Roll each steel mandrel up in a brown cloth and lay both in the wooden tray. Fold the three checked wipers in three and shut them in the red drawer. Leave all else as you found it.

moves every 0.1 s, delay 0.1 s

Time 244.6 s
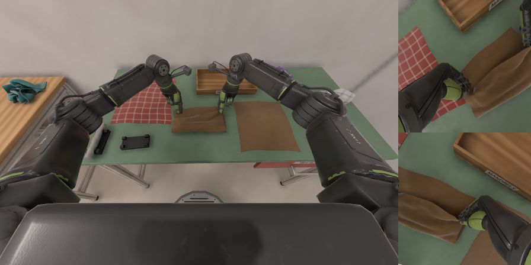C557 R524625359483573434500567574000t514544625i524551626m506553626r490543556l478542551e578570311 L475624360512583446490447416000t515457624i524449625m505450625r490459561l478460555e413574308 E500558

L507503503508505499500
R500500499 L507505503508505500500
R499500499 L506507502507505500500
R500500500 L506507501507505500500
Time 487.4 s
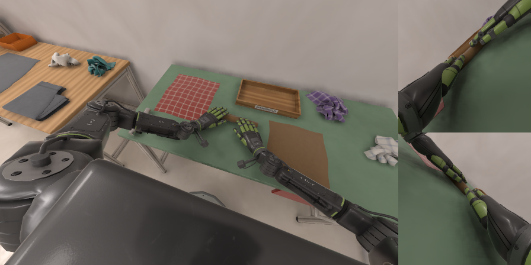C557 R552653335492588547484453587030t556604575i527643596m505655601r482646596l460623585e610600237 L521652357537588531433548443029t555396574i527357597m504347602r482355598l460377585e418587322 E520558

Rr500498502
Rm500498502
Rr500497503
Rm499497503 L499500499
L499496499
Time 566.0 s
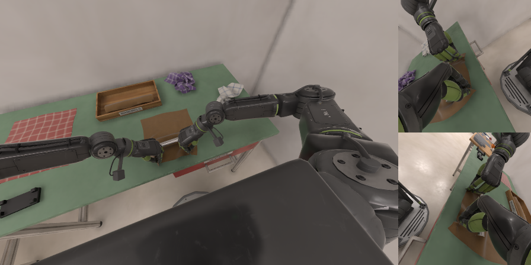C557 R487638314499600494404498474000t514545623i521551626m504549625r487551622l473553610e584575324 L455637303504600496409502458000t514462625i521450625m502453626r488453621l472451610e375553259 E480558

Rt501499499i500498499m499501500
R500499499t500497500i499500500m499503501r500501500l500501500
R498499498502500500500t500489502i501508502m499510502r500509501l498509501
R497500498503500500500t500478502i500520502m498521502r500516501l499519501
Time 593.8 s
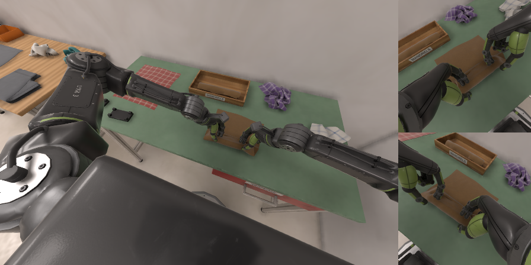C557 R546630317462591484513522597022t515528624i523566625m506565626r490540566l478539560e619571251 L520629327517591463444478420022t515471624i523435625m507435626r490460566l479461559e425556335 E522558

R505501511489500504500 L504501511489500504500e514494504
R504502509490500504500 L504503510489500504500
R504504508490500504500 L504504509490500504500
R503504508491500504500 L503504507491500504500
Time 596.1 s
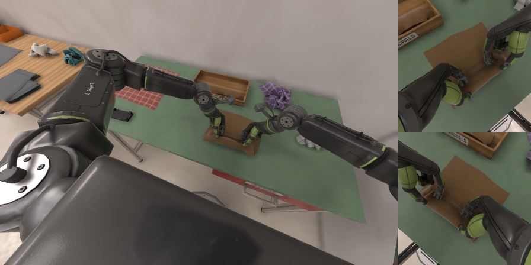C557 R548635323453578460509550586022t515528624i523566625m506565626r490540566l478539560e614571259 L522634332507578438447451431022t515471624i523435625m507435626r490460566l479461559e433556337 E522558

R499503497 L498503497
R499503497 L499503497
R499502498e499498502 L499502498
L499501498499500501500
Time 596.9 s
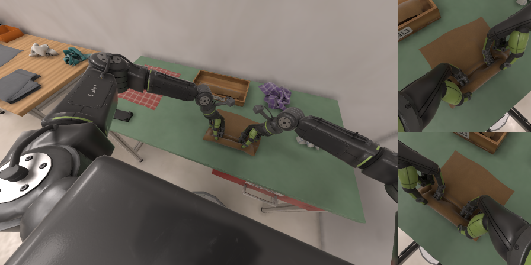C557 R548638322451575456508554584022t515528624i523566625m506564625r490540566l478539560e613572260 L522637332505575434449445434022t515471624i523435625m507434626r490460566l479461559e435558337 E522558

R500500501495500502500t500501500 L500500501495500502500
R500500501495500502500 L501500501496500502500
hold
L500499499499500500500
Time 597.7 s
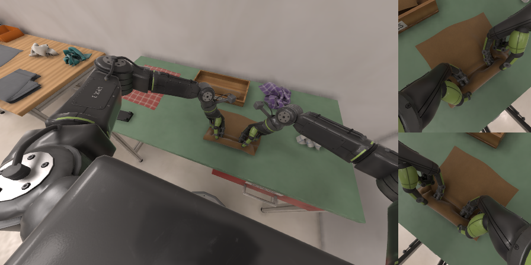C557 R548638322449570450507561579022t515528624i523566625m506565625r490540566l478539560e611573263 L522637332503570428450439438021t515471624i523435625m506435625r490460566l479461559e437560337 E522558

R500498502506500498500m500501501 L500498501506500498500e500493501
R501498502508500497500 L501497502508500497500
R501498502509500496500 L501497502509500496500
R501497503509500496500m500499500 L502497503509500496500
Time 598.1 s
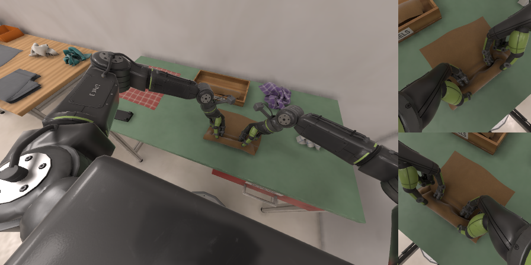C557 R548638323451575456508555583024t515528625i523566625m506566626r490540566l478539560e612572261 L522637333505575434449445434022t515472624i523435625m506435625r490460566l479461559e436558337 E522558

R501497503509500496500 L502497503509500497500
R502497504509500497500 L501497504509500497500
R502497504509500497500t499502499 L501497504509500496500
R502498504509500496500 L502498505509500496500
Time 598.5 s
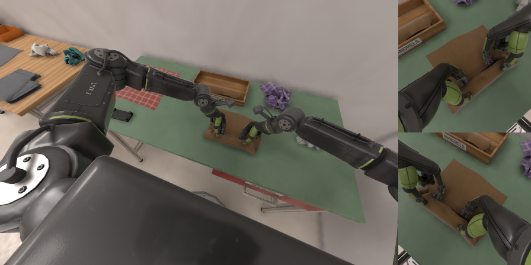C557 R549637326456584468511541591023t516528625i523566625m506565626r490540566l478539560e614572259 L523636336510584446446459427022t515472624i523435625m506435625r490460566l479461559e434556337 E522558

R501498504508500496500 L502498504508500497500
R502499504507500497500t498502500 L502499504507500498500
R502500504506500498500 L502500504506500498500
R502501504505500498500e500500500 L502501505505500498500t499498500
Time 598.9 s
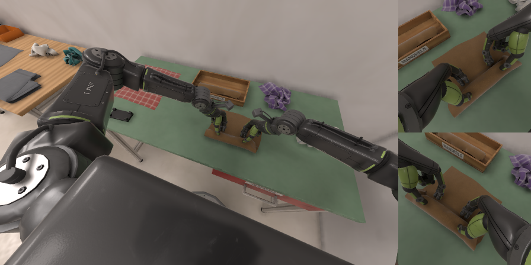C557 R550637329460589477513530595022t516528624i523566625m506565626r490540566l478539560e615572258 L525636339514589456444470423023t515473624i523435625m506435625r490460566l479461559e433555337 E522558

R502501504504500499500t498501500e500499501 L502502504504500498500
R502502504503500499500 L501502504503500499500e501501500
R502501503 L501502503502499499500e504498501
R501501503501500499500t498499500 L501502503e504499501
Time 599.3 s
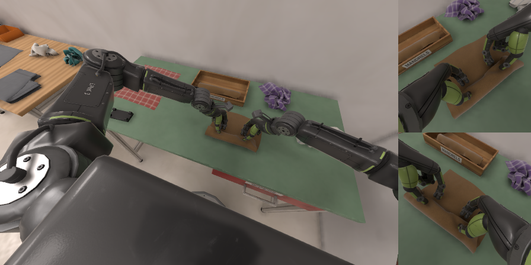C557 R551638331462591482513525596020t515530624i523566625m506565626r490540566l478539560e615571258 L526637341516591461443476421020t515470624i523435625m506435625r490460566l479461559e433556337 E522558

R501501502t499498500 L501501502501500500500e501504500
R500499501501500500500 L500500501t499501500e501502500
Rt499498501
L500499499t500502500
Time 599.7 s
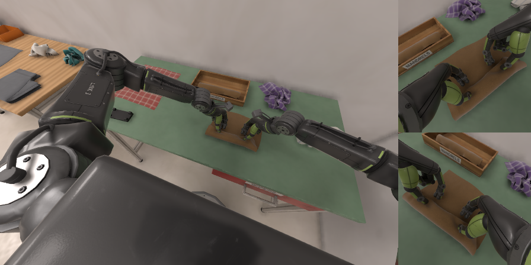C557 R552638332462591483513524596021t514529624i523566625m506565626r490540566l478539560e615571258 L526637343516591462444477421020t515470624i523435625m506435625r490460566l479461559e433556337 E522558

hold
R500498499t500499500 L500498499
R500492499 L500491499
R500484500 L500483500
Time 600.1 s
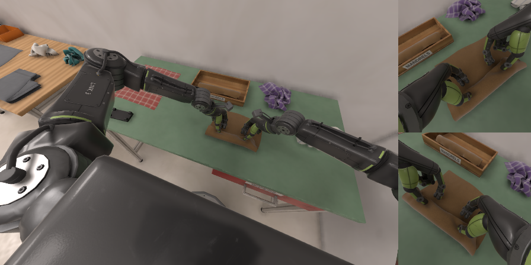C557 R552637332462591483513524596023t514528625i523566625m506565626r490540566l478539560e615571258 L526637343516591462444477421022t515472624i523435625m506435625r490460566l479461559e433556337 E522558

R500482500502500498500t501500500 L500482500502501500500
R499485499504499497500 L499486499505501500500
R498488497507497495500 L499489496509502499500
R498490495509496492500 L498491495512504499500
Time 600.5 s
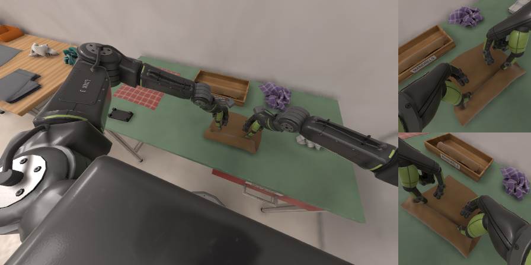C557 R552631333465593486513519597023t515528625i523566625m506565626r490540566l478539560e616569258 L526630343516593466443481420022t515472624i523435625m506435625r490460566l479461559e432553337 E522558

R497492492510496491500 L496492492513504499500
R497493489511496491500 L495493490514504499500
R496494487511496491500 L494494488515504499500
R496495485511496491500 L493495487514504499500e495504498
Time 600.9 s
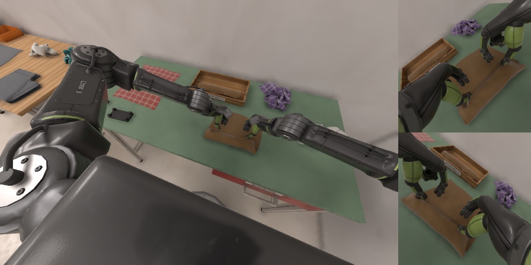C557 R552628330478598500508502600023t515528625i523566625m506565626r490540566l478539560e618569255 L524627341516598485437498422022t515472624i523435625m506435625r490460566l479461559e429553336 E522558

R496496484511496491500 L492496486514504499500
R496496483511496491500 L491497484514504500500
R495498481510496492500e502505492 L491498483512504500500
R495498481509496492500 L490498483511504499500
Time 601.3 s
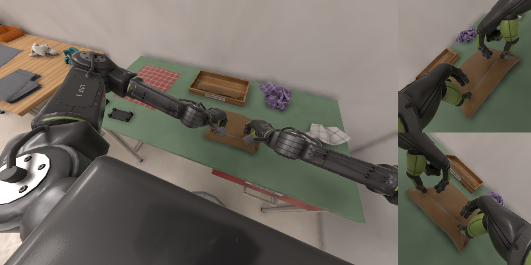C557 R550626324491598515501485599023t515528625i523566625m506565626r490540566l478539560e619571251 L521626335517598505433515427022t515472624i523435625m506435625r490460566l479461559e426557335 E522558

R496499482508497493500 L490499484511503499500
R496500484506498495500 L492500486509503499500
R498499490504499497500 L496500491505502500500
L498499496
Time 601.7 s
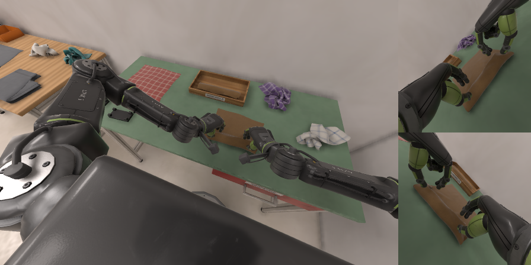C557 R549626317499597526495474596023t515528625i523566625m506565626r490540566l478539560e620574247 L517626330519597518430526434022t515472624i523435625m506435625r490460566l479461559e423561334 E522558

hold
L500499500
hold
R499499499
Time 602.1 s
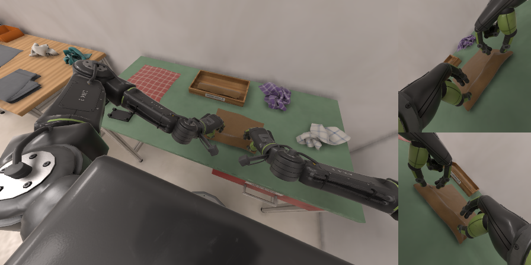C557 R549626317499596527495473596023t515528625i523566625m506565626r490540566l478539560e620575247 L517626330519597518430526434022t515472624i523435625m506435625r490460566l479461559e423562334 E522558

hold
R498499499
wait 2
R500499499
hold
Lt505498500i501495501m501499500
Lt527487497i502478501m501488503r500501505l500500501
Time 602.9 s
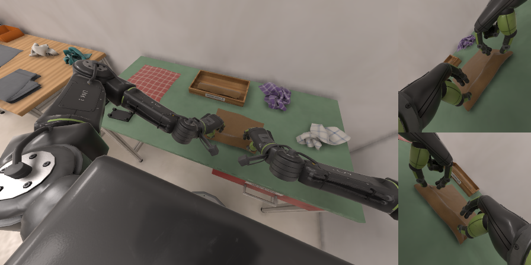C557 R549626317499596526495474596023t515528625i523566625m506565626r490540566l478539560e619575247 L517626330519597518430526434022t515472624i523435625m506435625r490460566l479461559e423561334 E522558

Lt546468485i503450492m500455503r498491535l500501513
Lt544451469i502440480m499436493r494448553l493480540
Lt520444458i501452476m498434476r493404529l481438538
Lt495454464i500473480m498461478r495413498l480419508
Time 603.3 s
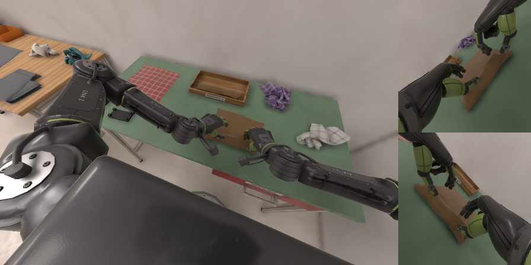C557 R549626317499596526495474596023t515528625i523566625m506565626r490540566l478539560e620575247 L517626330519597518430526434036t554451617i526397623m507403631r489458591l479462569e423561334 E522558

Lt487474480m499483486l486443487
Li500494494m499492492r500488491l499479487
Lt494497500r499491492l501493493
Rt504502500i501504501m500501500 Lt497499499l501495495
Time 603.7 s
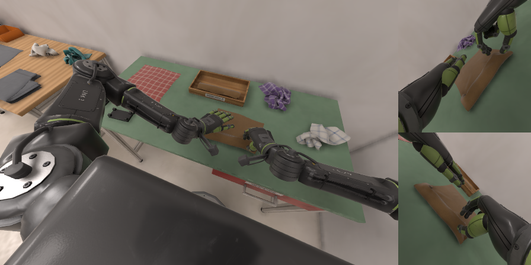C557 R549626317499596526495474596023t515528625i523566625m506565626r490540566l478539560e620575247 L517626330519597518430526434028t558397575i527358598m505350605r483362604l459382590e423561334 E522558

Rt528515497i502523501m500512503r500499504l501500501 Lm500499499
Rt546533484i503549492m500545502r499509534l500500514 Lr500498497
Rt544549468i502559480m499565492r494551553l492522540
Rt519555458i501547476m498566476r493595530l483564536
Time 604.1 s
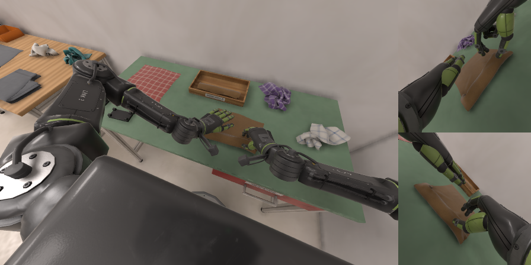C557 R549626317499596526495474596031t544542621i526592626m506584630r489539578l479538564e619575247 L517626330519597518430526434030t555396574i527356597m504347602r482355598l460377585e423561334 E522558

Rt496545463i500525482m498539478r494587499l481576511 Lt500499500r500499498
Rt487526479i500512490r498547482l488558484
Rt493509493i500506494m500508492
Rt494502501i500504496r500508492l500509491
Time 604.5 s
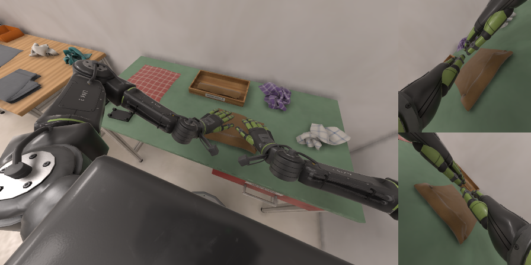C557 R549626317499596526495474596028t562601575i527639601m504648607r483636606l460614594e619575247 L517626330519597518430526434029t556396574i527356597m504347602r483357601l460377585e423561334 E522558

R499502495501499500500t496501501r499507493l501503497 L498502496501500499500t501501500r500497497
R498506489504498500500t497501500m500501499 L495505490503501497500
R496511483506497501500 L492510485504503495500t500500501r500497496e491514494
R495514481507497501500 L491513483505503494500r500498497
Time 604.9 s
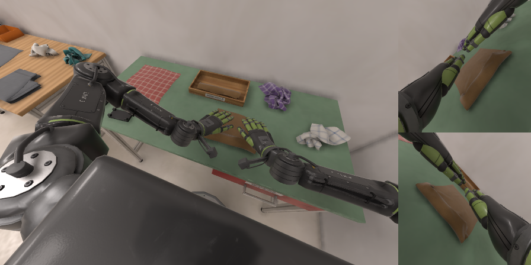C557 R548627315499596529494471596030t556604575i527643597m505653602r482645598l460623585e620576245 L517627328521596520430529435029t556396574i527356597m504347602r483355598l460377585e422564333 E522558

R496516481508497501500 L491515483505503494500r500500499
R496518483509496501500 L491517485506504493500r500501501
R497520486509496501500e499511481 L493520487506504493500
R498522490507497501500e497511486 L495521489504503495500
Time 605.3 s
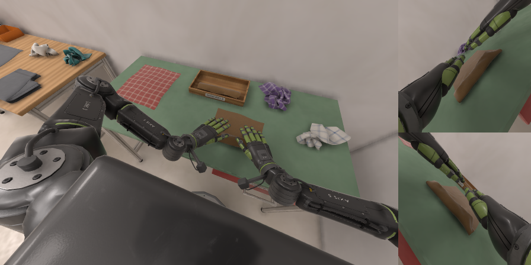C557 R547632309496592538490461592030t556604574i527643597m505653602r482645597l460623585e620583235 L514632323529592525430539440029t556396575i527356597m504347602r483355597l460377585e417572329 E522558

R498522493505498500500e496512490 L496521492503502497500
R498521495502499500500 L497521494
R499519497 L498520496
R500518498 L499518497e505509498
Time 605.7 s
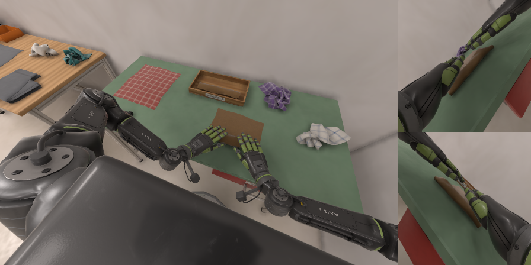C557 R546643305493588547487453587030t556604574i527643597m505653602r482645597l460623585e619588231 L512642319537588529431547445029t555396575i527356597m504347602r483355598l460377585e415580325 E522558

R500513498 L499513498e505505500
R499505499
hold
L500499499
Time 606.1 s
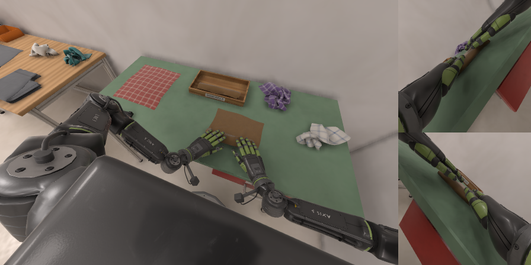C557 R545649305493588546487453587030t556604574i527643597m505653602r482645597l460623585e617590230 L511648318537588529431547445029t555396575i527356597m504347602r483355598l460377585e417583325 E522558

R500499499
E491500
E468500
E436500
E405500
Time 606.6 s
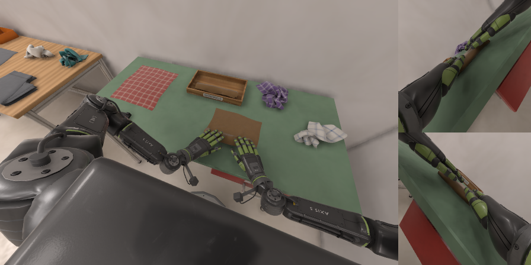C557 R543649307491588546483453587030t556604574i527643597m505653602r482645597l460623585e617591235 L508649318535588531433547443029t555396575i527356597m504347602r483355598l460377585e413583321 E520558

E387500
E386500
E404500
E436500
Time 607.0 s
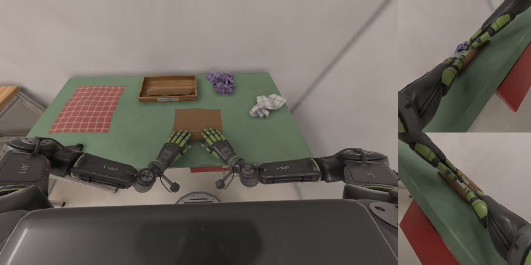C557 R513649318475588540453453575030t556604574i527643597m505653602r482645597l460623585e609591279 L477648316522588542459547422029t555396575i527356597m504347602r483355598l460377585e388583284 E498558

hold
hold
hold
hold
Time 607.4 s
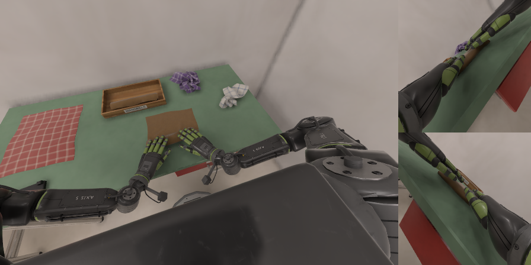C557 R489649319465588531434453559030t556604574i527643597m505653602r482645597l460623585e592591308 L455648307509588546482547414029t555396575i527356597m504347602r483355598l460377585e378583252 E482558

hold
hold
R501500497 L501500496
R502501495 L503501493
R503501493 L503501492
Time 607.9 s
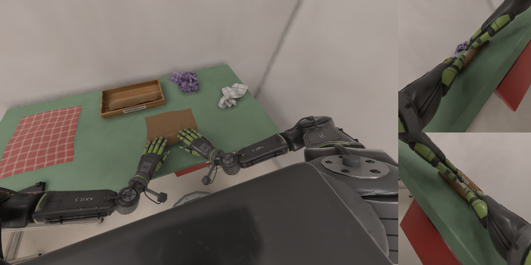C557 R489649318465588531434453558030t556604574i527643597m505653602r482645597l460623585e592591308 L455649306509588546482547413029t555396575i527356597m504347602r483355598l460377585e378583251 E482558

R503501494 L503501493
R501501496 L502501495
R500500498
hold
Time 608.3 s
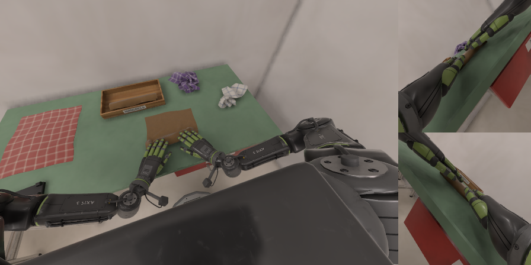C557 R490650317465588531434453558030t556604574i527643597m505653602r482645597l460623585e593591307 L456649304509588546482547414029t555396575i527356597m504347602r483355598l460377585e378585250 E482558

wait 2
R500501499 L500501499
R500504499 L500503499
R500505499 L501504499
R501504500 L501503499
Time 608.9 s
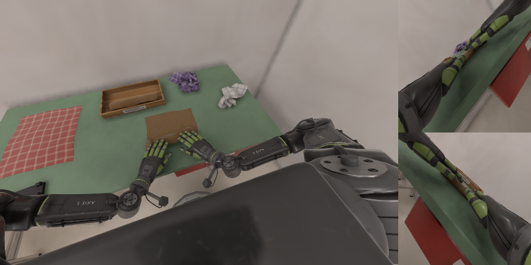C557 R490651317465588531434453558030t556604574i527643597m505653602r482645597l460623585e592592307 L456650304509588546482547413029t555396575i527356597m504347602r483355598l460377585e379585250 E482558

R501504500 L500503499
R500504499 L500504499
hold
R501501499r501499501
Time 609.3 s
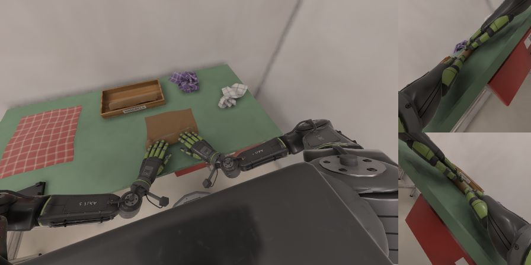C557 R490653317465588531434453558030t556604574i527643597m505654601r482646596l460623585e592593306 L456652304509588546482547414029t555396575i527356597m504347602r483355598l460377585e379586250 E482558

hold
Rr501498502
Rm499498502
R500501499r500498502 L500500500
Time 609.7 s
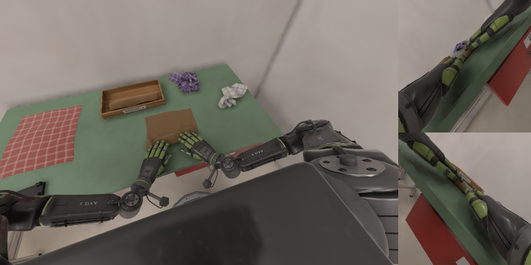C557 R490653317465588532434453558030t556604574i527643597m505654601r483646596l460623585e592593306 L456653304509588546482547414029t555396575i527356597m504347602r483355597l460377585e379586250 E482558

R500502499r500498502 L500501500
R500502500m499498503 L500501499
Rm500497503r499497503 Lr499501501
Rm500497504
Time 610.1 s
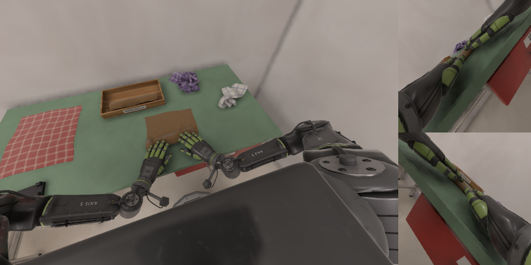C557 R490654317464588532434452558031t556604574i527643597m504655600r483646596l460623585e592593306 L456653304509588546482547414029t555396575i527356597m504347602r483354596l460377585e379586250 E482558

Rm500496504 L500500500
Rr499497503
Rm500496504 Lr499502502
Rr500498503
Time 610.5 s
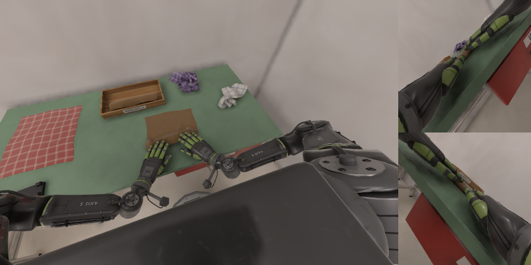C557 R490654317464588532434452558030t556604574i527643597m504654601r482645597l460623585e592593306 L456653304509588546482547414029t555396575i527356597m504347602r482354596l460377585e379587250 E482558

L500501499r499502503
Rr500498503 L500502500
Lr500502503
Rm500501500 Lr500502502
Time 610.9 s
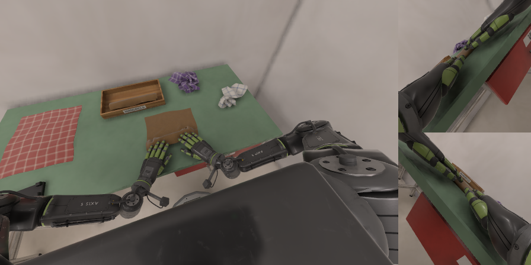C557 R490654317465588532434453558029t556604574i527643597m504651604r482644599l460623585e592593306 L456654304509588546482547414029t555396575i527356597m504347602r482355598l460377585e380587250 E482558

Rm500502498r500501498 Lr501499499
Rm500502498r500502498
R500499500r500502498 L500499500
R499499504 L499500504
